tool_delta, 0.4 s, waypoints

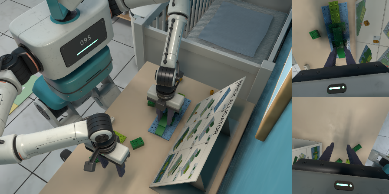R -141 858 362, 0 100 0, -87 0 49, 54. L 40 931 596, 0 100 0, 87 0 -49, 30. Base. Camera 977, -3 79 61, 100 4 0

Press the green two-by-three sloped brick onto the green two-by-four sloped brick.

R500499501500500500500 L500500509500500500470 B500500500
